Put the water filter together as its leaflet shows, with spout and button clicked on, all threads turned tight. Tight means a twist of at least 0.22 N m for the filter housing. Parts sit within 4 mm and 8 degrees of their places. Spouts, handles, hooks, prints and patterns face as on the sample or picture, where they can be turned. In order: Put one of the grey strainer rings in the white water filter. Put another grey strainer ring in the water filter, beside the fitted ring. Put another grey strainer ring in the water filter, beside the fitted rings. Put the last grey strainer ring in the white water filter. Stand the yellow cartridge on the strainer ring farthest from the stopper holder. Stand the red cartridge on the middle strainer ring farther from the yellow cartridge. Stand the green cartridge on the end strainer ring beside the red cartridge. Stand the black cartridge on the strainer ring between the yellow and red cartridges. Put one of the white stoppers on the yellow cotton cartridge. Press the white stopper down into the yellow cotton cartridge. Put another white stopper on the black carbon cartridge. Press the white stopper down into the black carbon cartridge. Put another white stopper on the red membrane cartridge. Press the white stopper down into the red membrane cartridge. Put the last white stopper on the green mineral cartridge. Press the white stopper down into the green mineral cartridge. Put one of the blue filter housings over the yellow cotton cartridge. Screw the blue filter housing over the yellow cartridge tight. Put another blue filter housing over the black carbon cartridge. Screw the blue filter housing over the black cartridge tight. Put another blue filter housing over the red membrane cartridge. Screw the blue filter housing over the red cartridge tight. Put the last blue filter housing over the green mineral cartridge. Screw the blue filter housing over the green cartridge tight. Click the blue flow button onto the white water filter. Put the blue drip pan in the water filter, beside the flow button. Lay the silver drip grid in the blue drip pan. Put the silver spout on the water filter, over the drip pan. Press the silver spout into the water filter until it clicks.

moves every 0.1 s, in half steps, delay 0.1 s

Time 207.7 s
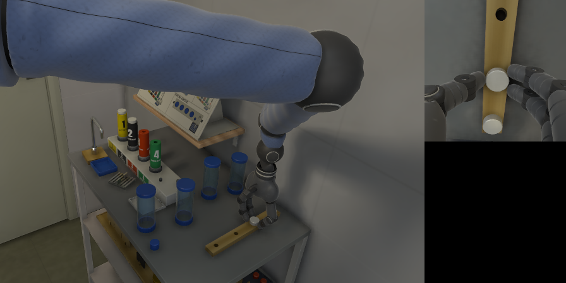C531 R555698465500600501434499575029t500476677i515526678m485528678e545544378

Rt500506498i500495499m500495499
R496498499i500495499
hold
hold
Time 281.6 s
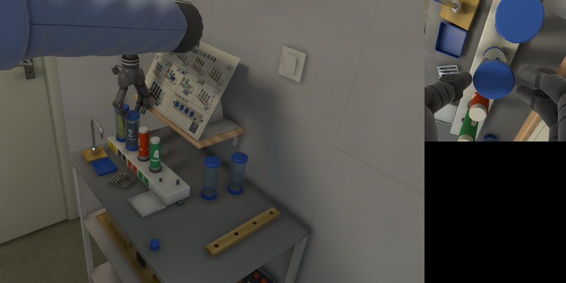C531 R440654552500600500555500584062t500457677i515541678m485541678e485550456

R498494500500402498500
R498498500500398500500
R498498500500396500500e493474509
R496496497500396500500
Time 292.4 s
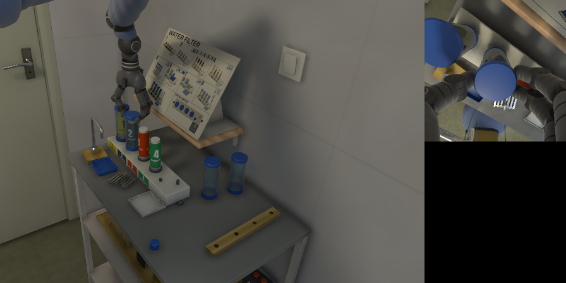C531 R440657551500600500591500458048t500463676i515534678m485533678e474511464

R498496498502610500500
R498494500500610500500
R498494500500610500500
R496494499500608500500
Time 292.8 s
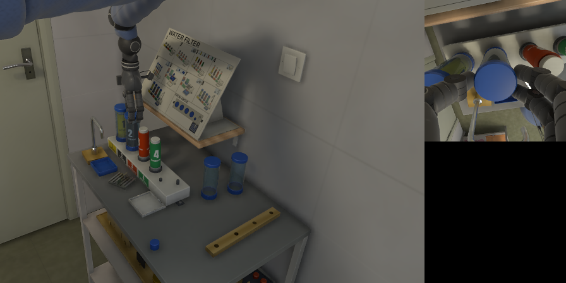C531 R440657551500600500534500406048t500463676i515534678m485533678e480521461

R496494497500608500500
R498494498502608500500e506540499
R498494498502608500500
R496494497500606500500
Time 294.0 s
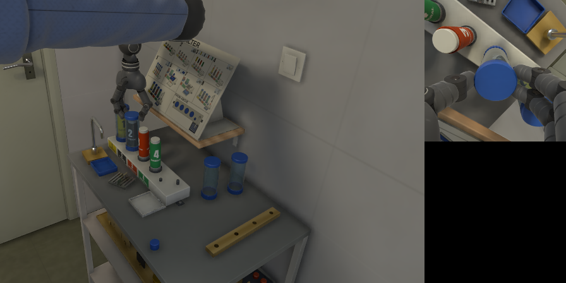C531 R440658551500600500408500540048t500463676i515534678m485533678e486545456

R496492499500604500500
R496490499500604500500
R496490499500604500500e490520502
R496490499500604500500
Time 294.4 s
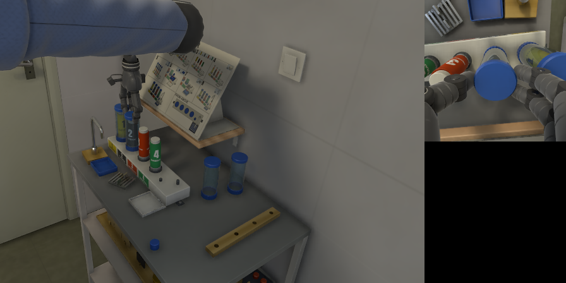C531 R440658551500600500460500592048t500463676i515533678m485533678e485551455

R496490499502602500500e491516505
R496490499502600500500t500520495e493506505
R496490499500574500500t500510498i500493498m500493498e493494505
R496488501500536500500t500499500i500501500m500501500e491488509
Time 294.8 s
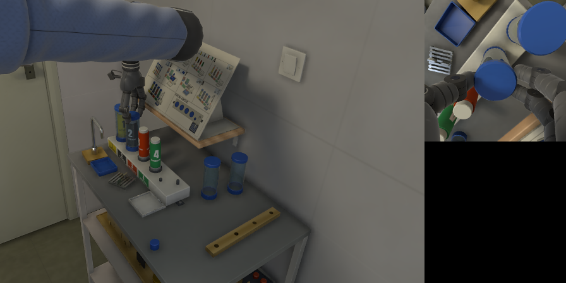C531 R440658551500600500533500594048t500463676i515533678m485533678e485554455

R496484499t500499500i500502500m500502500e495484507
R496478499t500498500i500503500m500503500
R496484497500474500500t500497500i500504500m500504500
R496494497500434500500t500495500i500506500m500507500
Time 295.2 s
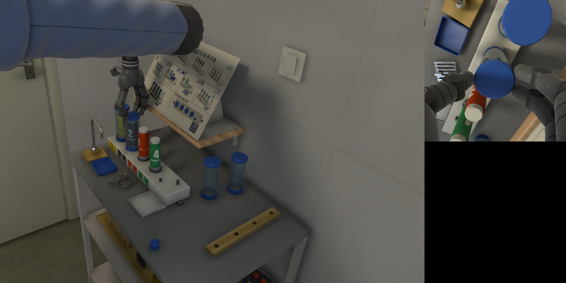C531 R440655551500600501547499588053t500460677i515535678m485535678e486551455

R498500498500406498500t500497500
R498498500500396498500t500499500
R496496499498396500500i500502500e491472509
R496496497498396500500
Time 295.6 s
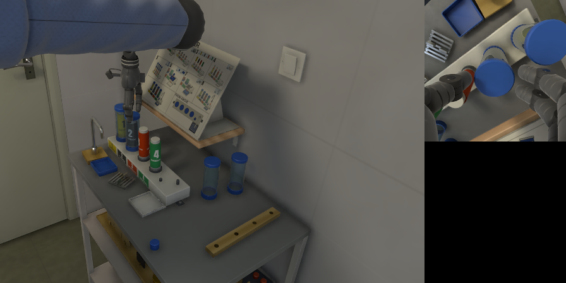C531 R440655551500600501490499600062t500456677i515540678m485541678e486548456

R498496498500396498500
R498496498500396500500
R498498498500396500500e493470509
R496496497500398500500
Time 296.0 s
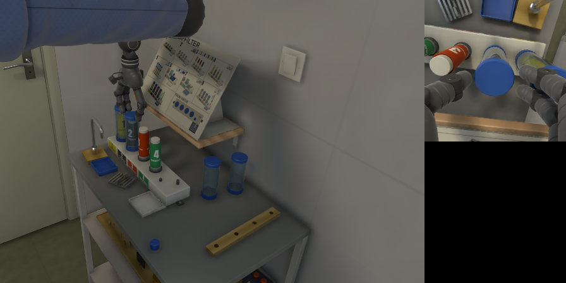C531 R440655551500600500424500565062t500457677i515541678m485542678e486542457

R496496497500398498500
R498496498500396498500
R498498498500396500500e486470512
R498496500500396500500
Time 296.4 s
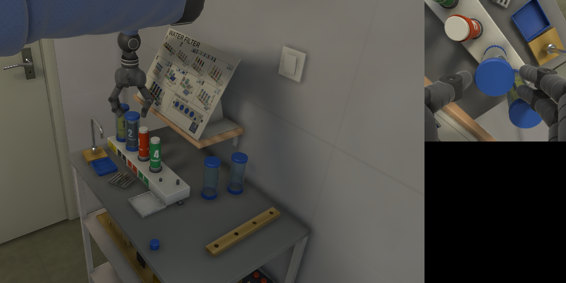C531 R440655551501600501400501496062t500457677i515541678m485542678e485534458

R496496499500394500500
R497500495500392500500
R498496498500392498500e482460513
R498496498500392498500
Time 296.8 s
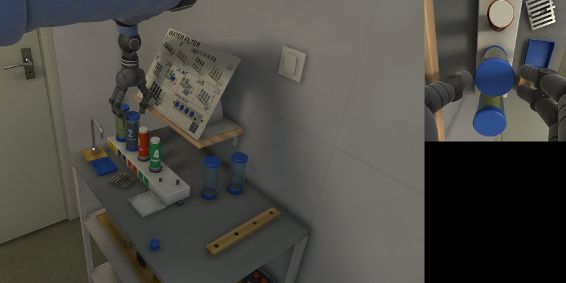C531 R440655551500600500431500427062t500457677i515541678m485542678e483527460

R496494499500392500500
R496496499500392500500
R496498497500392500500
R498496498500390500500e468460513
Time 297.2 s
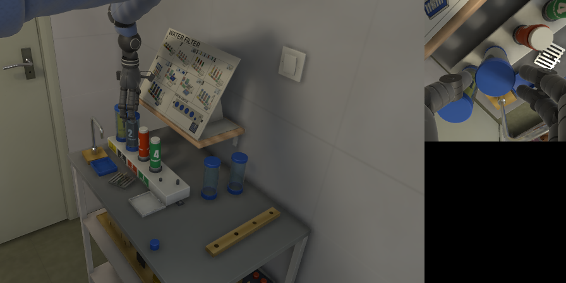C531 R440655551500600500503500400062t500457677i515541678m485542678e479518462

R498496498500390500500
R496496499500388500500
R498496498500388498500
R498498498500394498500
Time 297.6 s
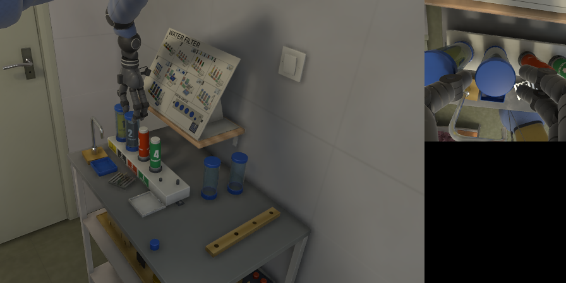C531 R440655551500600500575500433062t500457677i515541678m485542678e473508464

R498502498500430500500
R498510498t500505500i500496501m500495500e495518505
R498510498500496500500e506532503
R498508498t500505500i500495500m500494500e508532501
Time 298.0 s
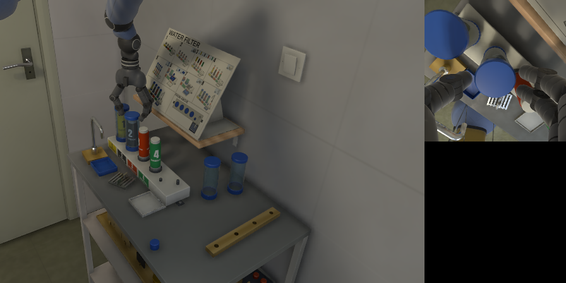C531 R440656551501600500598500479061t500457677i515541678m485541678e469504465

Rt500501500i500494500m500494500e506526501
R496500499500502500500i500494500m500494500
R496496499i500494500m500494500e506524501
R496496499500502500500t500505499i500497499m500497499e510530499
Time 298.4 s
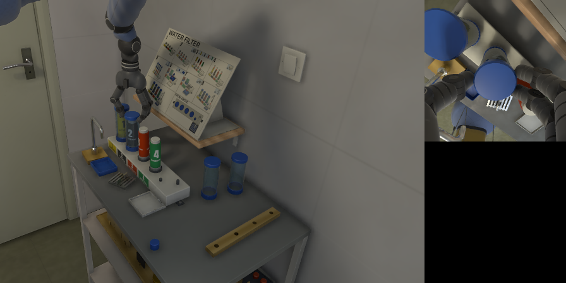C531 R440657551500600500598500479052t500460677i515535679m485535679e471507465

Rt500513497i500492497m500491497e504520501
Rt500520495i500487496m500486496
Rt500521494i500485496m500484496
Rt500521494i500484496
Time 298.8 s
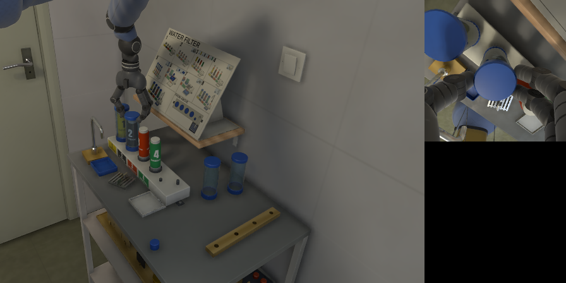C531 R440657551500600500598500478049t500462677i515534678m485534678e472509464

R498496498500508500500m500483496
R498496498500544500500
R498496500500584500500
R498496500500604500500
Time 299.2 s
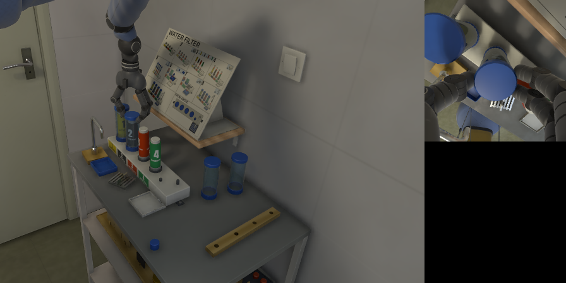C531 R440658551500600500594500466048t500463676i515534678m485534678e474511464

R498496498502608500500
R498494500502608500500
R498494500500608500500
R496494499500608500500
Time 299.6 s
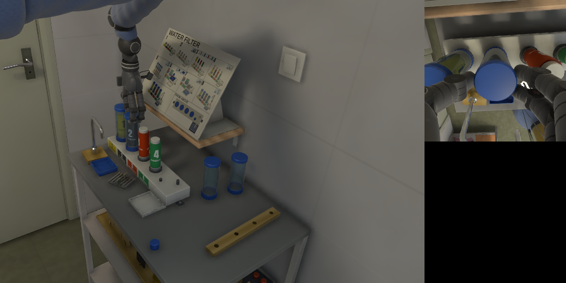C531 R440658551500600501544500410048t500463676i515534678m485533678e480521461

R496494499500608500500
R498494498500608500500e504540499
R498494498500608500500
R496494497502608498500
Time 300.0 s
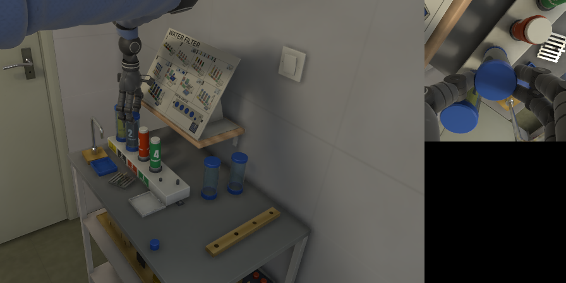C531 R440658551500600500467500406048t500463676i515534678m485533678e483530460

R496492497500608498500
R496492497500606500500
R496492497500604500500
R496492497502602500500e498530500
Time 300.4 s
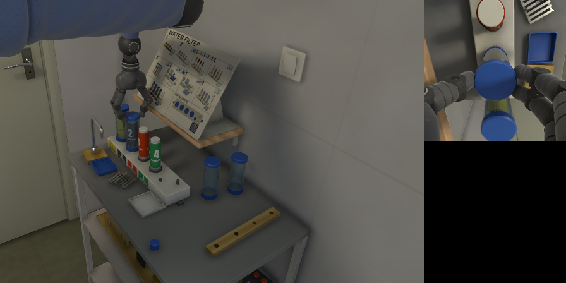C531 R440658551500600500410500456048t500463676i515534678m485533678e485538458

R496492497500602500500
R496492497500602500500
R496492499500602500500
R496492499500604500500
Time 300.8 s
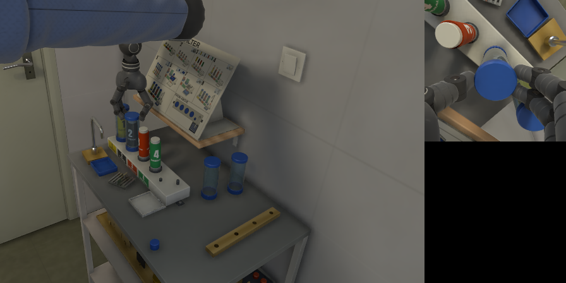C531 R440658551500600500404500529048t500463676i515534678m485533678e486544457

R496492499500604500500
R494492499500604500500e490522502
R494490499500602500500
R494490499500580500500
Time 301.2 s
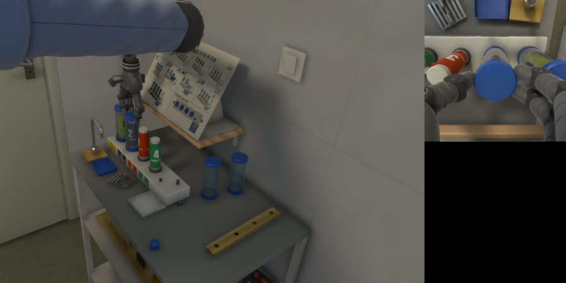C531 R440658551500600500450500586048t500463676i515534678m485533678e486551455

R496492499500542500500
R496494499500514498500
hold
hold
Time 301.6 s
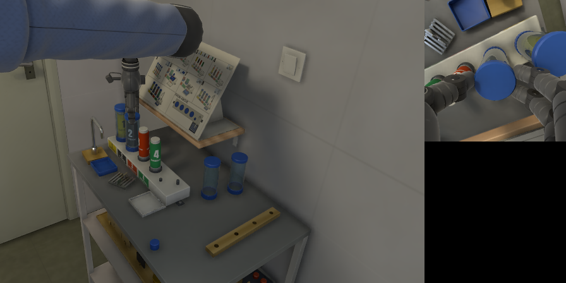C531 R440658551500600500482500598048t500463676i515532678m485533678e485553455

R498494500500528500500e493486507
R498494500500548500500e495474507
R498496500500538500500
R498496500500518500500
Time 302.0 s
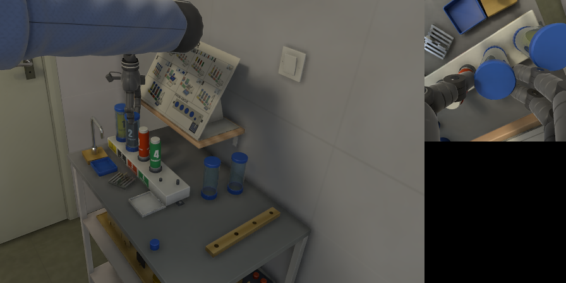C531 R440658551501600500497500600048t500462676i515532678m485533678e485550456

Ri500488497m500482495
R500496498
Rt500516496i500491498m500487496
Rt500505499i500497499m500495499e495492503
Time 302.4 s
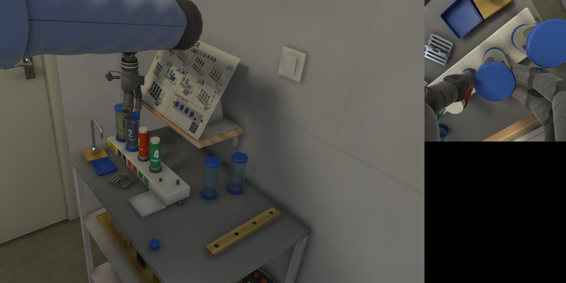C531 R440657551500600500503500600048t500462676i515531678m485534678e485549456

R500496498500506500500t500499500i500501500m500501500e495484505
Rt500498500i500502500m500502500e495482505
R500494498t500497500i500503500m500503500
R500482498t500496500i500504500m500504500e495472507
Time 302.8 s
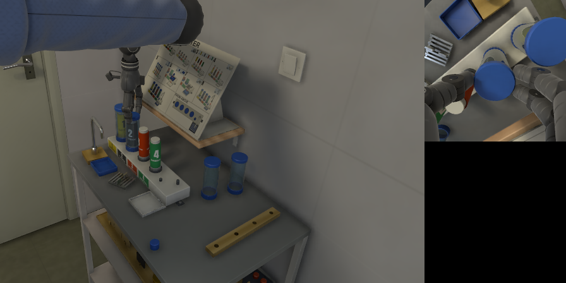C531 R440657551500600500505500600053t500460677i515534678m485536679e485546456

R501468496500498500500t500496500i500508500m500505500e499450508
R505462491500490498500t500493500i500512500m500509500e503442505
R513466482500480500500t500496500i500509500e512446500
R524470471500472500500e522432491
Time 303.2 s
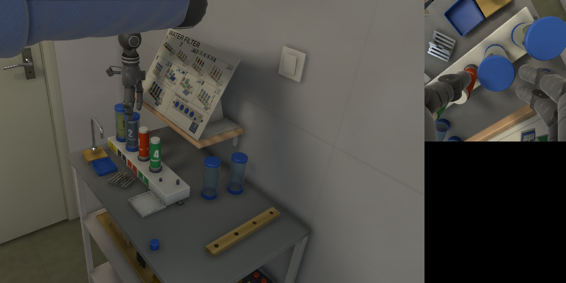C531 R441652550501600501500499600067t500454677i515543678m485543679e486537457

R536474461500468500500e535438481
R543476454500464500500
R546484448498462500500
R546484450498462500500
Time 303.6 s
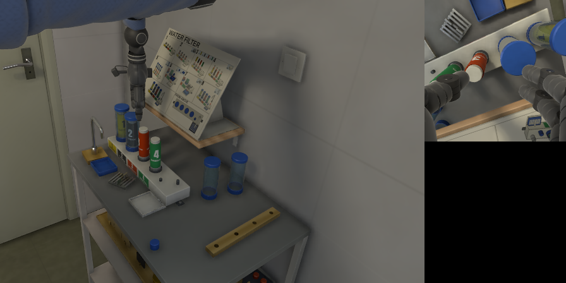C531 R449647542501600501476499597070t500453677i515546678m485546679e494524452

R544490448498462500500
R544490450498462500500e544478462
R544490450498462500500e542478462
R544492448498462500500e540482461
